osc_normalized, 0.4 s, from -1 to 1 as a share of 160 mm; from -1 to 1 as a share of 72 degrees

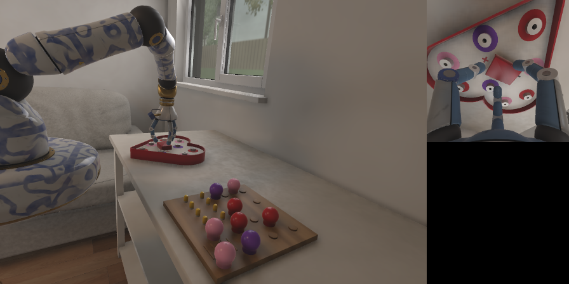R 462 362 72, 0 1 -100, -18 98 1, 58, tips 0 -34 146, 35 19 147, -33 18 147. Camera 287 -603 352, 36 89 -27, 93 -36 8

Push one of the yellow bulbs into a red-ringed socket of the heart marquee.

[0.002, 0.001, 0.065, 0.000, 0.000, 0.000, 0.06, 0.000, 0.000, 0.006, -0.025, -0.017, 0.000, 0.007, -0.002, 0.000]
